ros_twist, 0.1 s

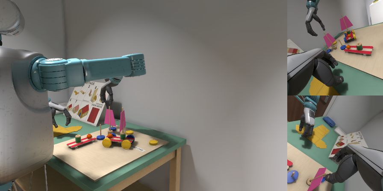R 584 -195 196, -1 0 -100, 54 84 0, 55, tips 15 12 125, 21 82 125, 4 82 125. L 454 23 83, -11 -21 -97, -56 82 -12, 39, tips 15 -20 124, 21 -73 125, 4 -74 125. Base. Camera -543 -697 462, 95 24 -18, 25 -97 0

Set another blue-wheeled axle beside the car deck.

right_twist: {linear: {x: 0.112, y: -0.011, z: -0.175}, angular: {x: -0.01, y: -0.05, z: 0.49}}
right_gripper: {position: 0.055}
right_thumb: {thumb_x: 0.000, thumb_y: 0.000, thumb_z: 0.000}
right_index: {index_x: 0.000, index_y: 0.000, index_z: 0.000}
right_middle: {middle_x: 0.000, middle_y: 0.000, middle_z: 0.000}
left_twist: {linear: {x: 0.000, y: 0.000, z: 0.000}, angular: {x: 0.00, y: 0.00, z: 0.00}}
left_gripper: {position: 0.039}
left_thumb: {thumb_x: 0.000, thumb_y: 0.000, thumb_z: 0.000}
left_index: {index_x: 0.000, index_y: 0.000, index_z: 0.000}
left_middle: {middle_x: 0.000, middle_y: 0.000, middle_z: 0.000}
cmd_vel: {linear: {x: 0.000, y: 0.000}, angular: {z: 0.00}}
